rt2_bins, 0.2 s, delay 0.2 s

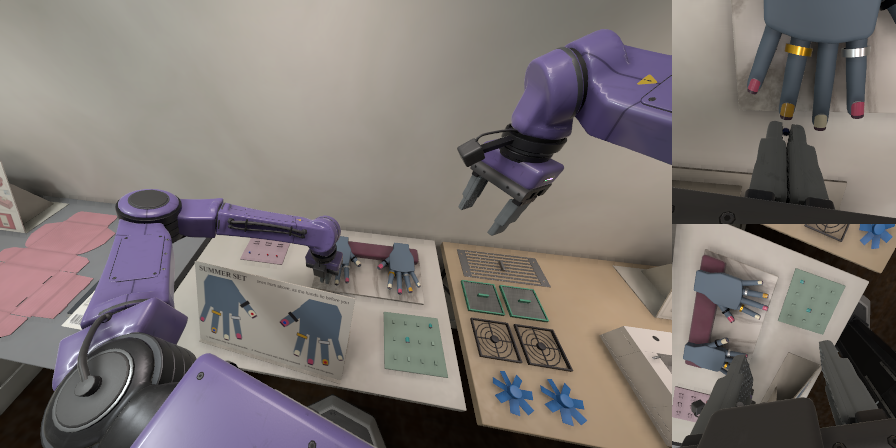R 498 -96 423, 0 0 -100, -71 -71 1, 60. L 438 202 88, 0 -1 -100, 9 -100 1, 6. Base. Camera 124 32 707, 63 27 -73, 40 -92 0

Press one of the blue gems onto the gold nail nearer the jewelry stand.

0 128 128 128 128 128 128 92 131 128 124 128 128 128 240 128 128 128
